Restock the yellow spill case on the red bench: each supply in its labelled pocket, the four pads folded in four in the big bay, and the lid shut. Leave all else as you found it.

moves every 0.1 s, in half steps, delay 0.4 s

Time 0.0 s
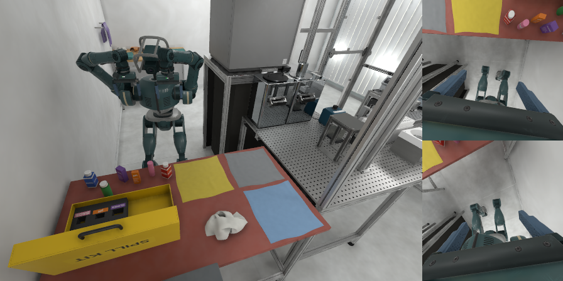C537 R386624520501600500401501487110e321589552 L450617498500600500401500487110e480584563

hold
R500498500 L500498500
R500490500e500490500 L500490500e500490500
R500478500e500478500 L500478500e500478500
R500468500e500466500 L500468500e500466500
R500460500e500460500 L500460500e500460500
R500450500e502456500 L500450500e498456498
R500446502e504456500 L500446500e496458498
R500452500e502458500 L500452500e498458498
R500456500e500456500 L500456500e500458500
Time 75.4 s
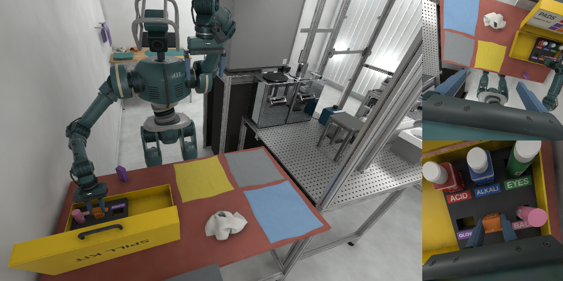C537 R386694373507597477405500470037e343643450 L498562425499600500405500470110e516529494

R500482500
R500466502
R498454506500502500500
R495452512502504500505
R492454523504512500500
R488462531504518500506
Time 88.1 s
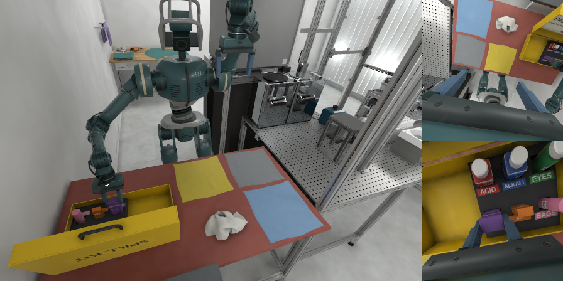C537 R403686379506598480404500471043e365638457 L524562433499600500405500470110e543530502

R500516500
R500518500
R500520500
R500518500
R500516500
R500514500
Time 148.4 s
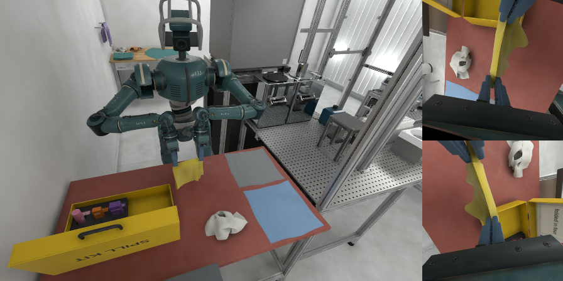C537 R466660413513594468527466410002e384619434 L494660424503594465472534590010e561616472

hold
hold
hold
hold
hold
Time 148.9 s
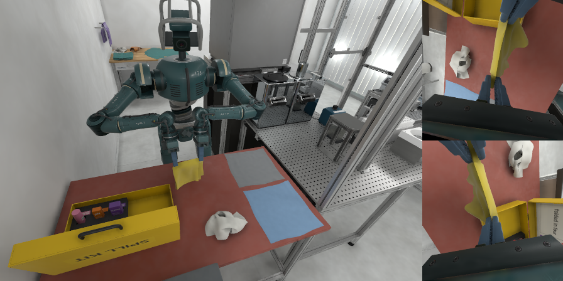C537 R466660413513594468528466410002e384619434 L494660424503594466472534590010e561616472

hold
hold
hold
hold
hold
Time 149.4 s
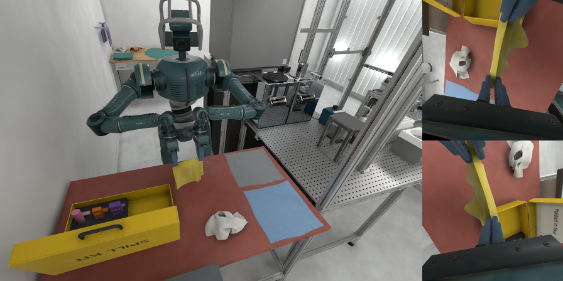C537 R466660413513594468528466410002e384619434 L494660424503594466472534590010e561616472

hold
B500499499
B501494496
B503487492
B505480487
L496500498500500498500 B506474483
L498500500 B507470480
B507467478
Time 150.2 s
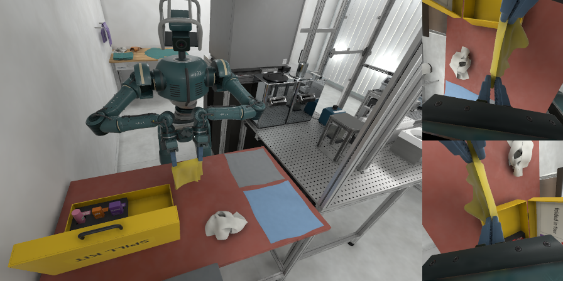C537 R464660413513594468527466410002e383619434 L493660423503594465473534590010e560616471

B507466477
B507466477
B507470480
B506474482
B505479486
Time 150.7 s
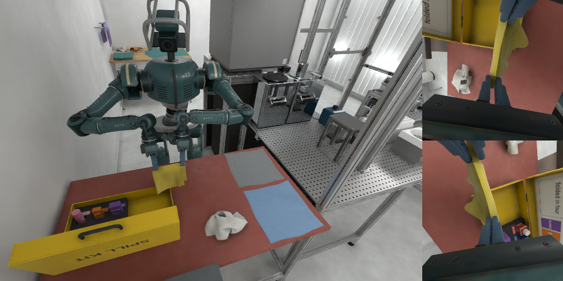C537 R442660405511594467521466408002e364619432 L471660413501594465479534592010e544615458

B503486491
B501494496
hold
hold
hold
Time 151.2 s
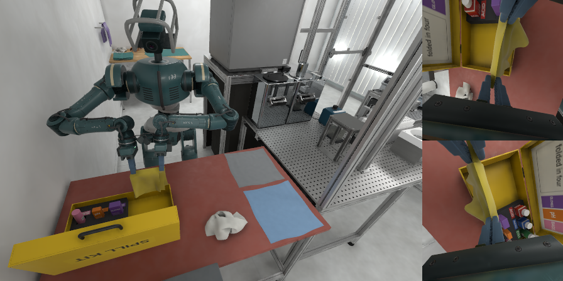C537 R421660400509594467515466407002e344619432 L451660406499594465485534593010e525615445

hold
hold
hold
hold
hold
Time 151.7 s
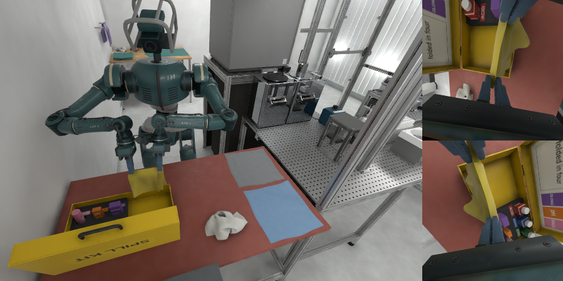C537 R420660400508594467514466407002e342619432 L450660406498594465486534593010e523615444

hold
hold
hold
hold
hold
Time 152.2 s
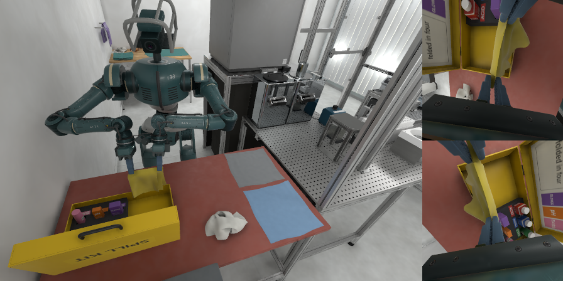C537 R420660400508594467514466407002e342619432 L450660406498594465486534593010e523615444

hold
hold
hold
hold
hold
Re502520506
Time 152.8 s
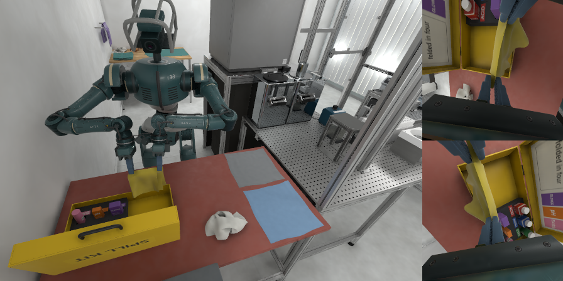C537 R420660400508594467514466407002e342619432 L450660406498594465486534593010e523615444

Re509540511
Re513552515
Re517550515
Re519548514
Re515534511
hold
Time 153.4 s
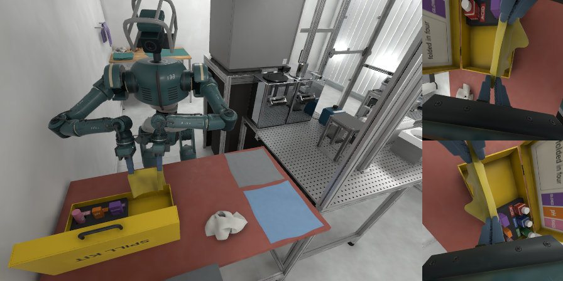C537 R420660400509594467514466407002e343623433 L450660406498594465486534593010e523615444

hold
hold
R498502504500498500500 L498502504500498500500
R495504508500494500500 L495502510500496500500
R491506513500492500500 L491504517500494500500
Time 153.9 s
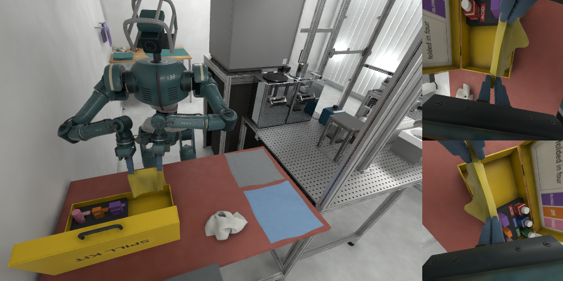C537 R420660400508594467514466407002e346633436 L450660406498594465486534593010e523616444

R489508517500490500500 L487506519500492502500
R486512521500486500500 L486510525500490502500
R484518523500484500500 L484512529500488502500
R486528519504488500500 L482516532500488502500
R491538515508492501500 L482524532502488502500
R495544508510496503500 L490536521506494504500
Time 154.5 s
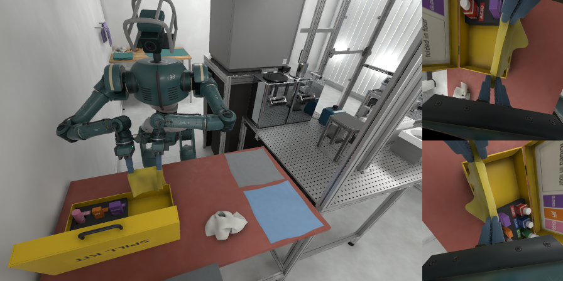C537 R418662402510594467519466408002e343633438 L448661409499594465482534592010e521617444

R498546502510498503500 L495546510508498505500
R503542490508500501500 L500548500510500505500
R508534477506500502500 L503544490508500505500
R511526465506500502500 L510536475508500505500
R513518459504500502500 L513526463
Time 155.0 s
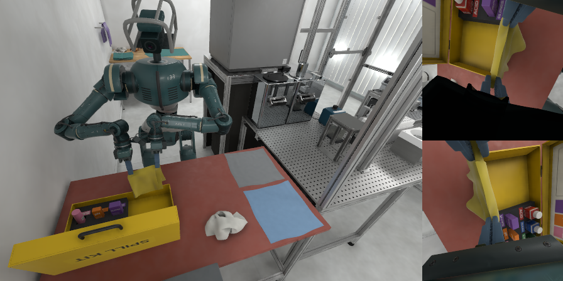C537 R415670407512595473528470409002e338634442 L444667416501594467472532591010e518622444

R514516455504500502500 L512518455504502504500
R514516455504500502500 L512518453504502504500
R514516455504500502500 L516516453504500504500
R514518455504500502500 L516518453504500504500
R512518455504500502500 L514518453502500504500
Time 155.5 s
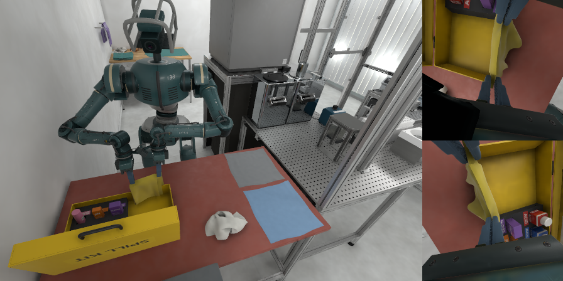C537 R417678400511597479529477407002e343636441 L446677412497597474471524593010e519626446

R513518457504500502500 L512518453502500504500
R513522457504500502500 L514520455504500504500
R513526459504500502500 L515526459504500504500
R511530461504500502500 L513530459504500504500
R511530463504500502500 L511532459504500504500
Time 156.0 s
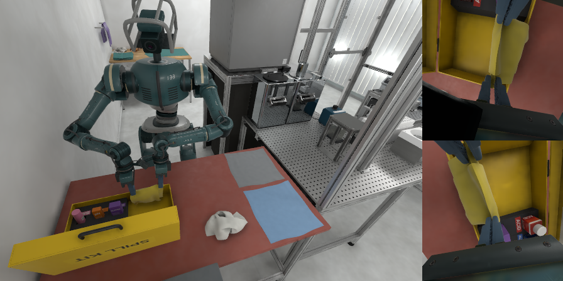C537 R421683389509598484529482406002e351637436 L449682400493597478471519594010e519627446

R511530463504500502500 L511532461504500504500
R511532463504500502500 L513534463504500504500
R511534465504500502500 L511534465504500504500
R510534469504500502500 L511536467504500502500
R508534473504500502500 L508534471504500502500
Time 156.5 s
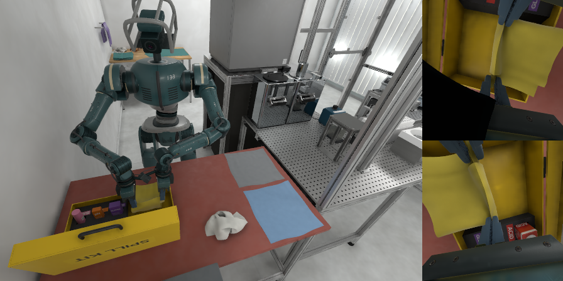C537 R424690378508599489529487405002e361637432 L453689388490598483471514595010e515628446

R506530479504500502500 L506532477504500502500
R505524484504500502500 L505528484504500502500
R505520486 L505522488504500500500
R503516490502502502500 L503516490502500500500
R502512494 L501510492
